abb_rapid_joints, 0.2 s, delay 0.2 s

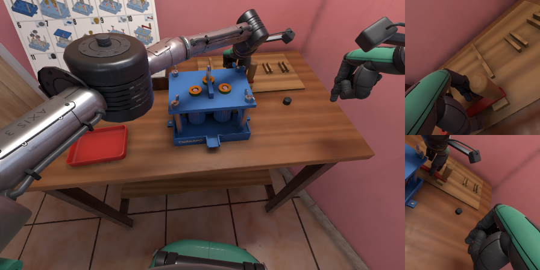R joints 128 78 -113 131 70 -68 55, 464 -243 992, 0 1 -100, 100 4 0, 0, tips 21 44 80, 18 48 125, 6 43 75, -10 40 66, -22 39 59. L joints 92 -7 -95 37 59 -66 64, 681 -51 868, -6 -1 -100, -98 -19 6, 32, tips 15 -23 124, 24 -70 126, 6 -70 125, -10 -40 66, -22 -39 60. Torso joints 226. Base. Head 6 46. Camera 142 9 1266, 58 8 -81, 11 -99 -2
T_ROB_R: MoveAbsJ [128.2,78.3,-112.5,130.6,69.7,-67.6,54.5], vmax, fine, tool0;
T_ROB_R: g_MoveTo 0.0;
T_ROB_R: Set_thumb [20.8,43.7,80.3];
T_ROB_R: Set_index [17.5,48.3,124.7];
T_ROB_R: Set_middle [6.2,43.4,74.7];
T_ROB_R: Set_ring [-9.9,40.4,66.0];
T_ROB_R: Set_little [-22.2,38.8,59.5];
T_ROB_L: MoveAbsJ [92.4,-7.5,-94.8,37.1,59.5,-66.0,64.4], vmax, fine, tool0;
T_ROB_L: g_MoveTo 32.1;
T_ROB_L: Set_thumb [14.6,-23.1,124.3];
T_ROB_L: Set_index [23.8,-70.1,125.5];
T_ROB_L: Set_middle [6.2,-70.5,125.0];
T_ROB_L: Set_ring [-9.8,-39.9,66.0];
T_ROB_L: Set_little [-21.5,-38.6,59.5];
Set_torso [225.7];
Set_base [0.0,0.0,0.0];
Set_head [6.4,46.0];

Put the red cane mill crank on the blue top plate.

T_ROB_R: Set_thumb [20.9,43.9,79.9];
T_ROB_R: Set_index [17.7,47.5,124.7];
T_ROB_R: Set_middle [6.4,43.9,75.1];
T_ROB_R: Set_ring [-9.9,40.6,66.1];
T_ROB_R: Set_little [-21.7,38.9,59.2];
T_ROB_L: MoveAbsJ [91.1,-8.4,-95.0,35.3,58.8,-64.7,64.3], vmax, fine, tool0;
T_ROB_L: g_MoveTo 31.9;
T_ROB_L: Set_thumb [14.4,-23.4,124.4];
T_ROB_L: Set_index [23.8,-70.0,125.6];
T_ROB_L: Set_middle [6.7,-70.5,125.1];
T_ROB_L: Set_ring [-9.9,-39.5,66.1];
T_ROB_L: Set_little [-21.3,-38.5,59.5];
